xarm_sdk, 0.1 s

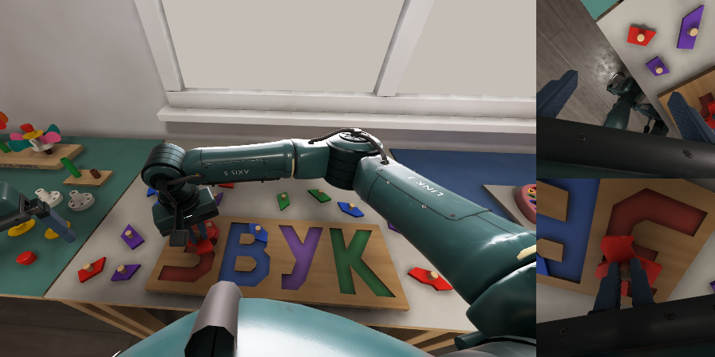R 389 95 69, 1 -1 -100, -29 96 -1, 13. L 338 347 170, 0 0 -100, 48 -88 0, 110. Base. Camera 110 -15 490, 71 -14 -69, -19 -98 0
right.set_servo_cartesian([388.8, 94.8, 68.5, -179.4, 0.6, -163.0])
right.set_gripper_position(98)
left.set_servo_cartesian([337.5, 346.7, 170.5, -179.7, 0.1, 28.9])
left.set_gripper_position(850)
base.move(0.0, 0.0, 0.0)

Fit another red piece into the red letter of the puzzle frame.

right.set_servo_cartesian([386.7, 96.8, 55.4, -179.7, 0.2, -160.2])
right.set_gripper_position(0)
left.set_servo_cartesian([337.4, 346.7, 169.5, -179.7, 0.2, 28.9])
base.move(-0.1, 0.1, 0.0)
